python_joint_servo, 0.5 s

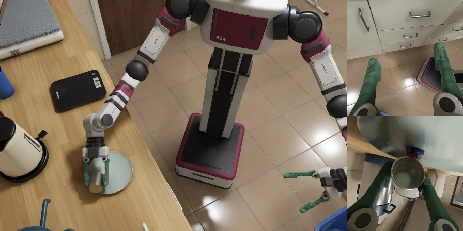R joints 34 28 54 67 -39 133, 664 -339 942, 82 32 -47, -36 93 0, 44. L joints 32 44 46 -92 87 -63, 527 308 1008, 27 -71 -66, -70 -61 37, 100. Torso joints 852. Camera 939 24 1908, -53 -16 -83, -29 96 0
right.servo_j([0.601, 0.483, 0.936, 1.162, -0.675, 2.313])
right.gripper.move(0.044)
left.servo_j([0.564, 0.760, 0.795, -1.612, 1.525, -1.091])
left.gripper.move(0.100)
torso.move(0.852)

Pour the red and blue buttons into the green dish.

right.servo_j([0.550, 0.511, 1.091, 1.052, -0.737, 2.444])
right.gripper.move(0.030)
left.servo_j([0.561, 0.761, 0.804, -1.610, 1.525, -1.087])
